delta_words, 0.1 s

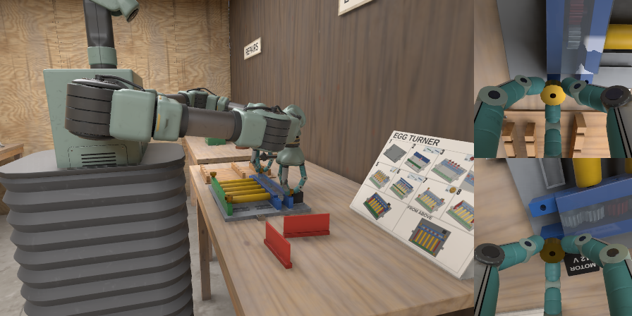R 172 315 952, 0 100 0, 52 0 86, 21, tips 0 -19 147, 16 9 146, -16 9 146. L 98 315 1253, 0 100 0, -71 0 -70, 21, tips 0 19 147, 16 -9 147, -16 -9 147. Base. Camera 387, 0 21 98, 100 2 0

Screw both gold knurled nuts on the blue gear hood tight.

R near 1 ccw 4 open 2t500498500i501502500m498501500 L right 1 ccw 4 open 2t500502500i502499500m498499500 B500500500
